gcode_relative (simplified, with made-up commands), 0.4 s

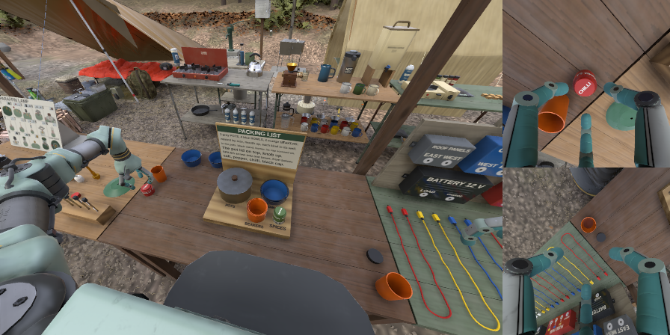R 312 -410 347, 0 0 -100, 94 34 0, 77, tips 0 -47 147, 41 24 146, -40 23 146. L 476 618 85, 0 0 -100, -94 34 0, 62, tips 0 39 147, 33 -20 146, -34 -20 147. Base. Head 13 45. Camera 104 20 672, 69 15 -71, 22 -98 0

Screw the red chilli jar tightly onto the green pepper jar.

T1 G91 G1 X0.0 Y0.0 Z0.0 A0.0 B0.0 C0.0 S77.9
T2 G91 G1 X1.8 Y-2.5 Z-29.0 A0.6 B-0.3 C0.5 S62.1
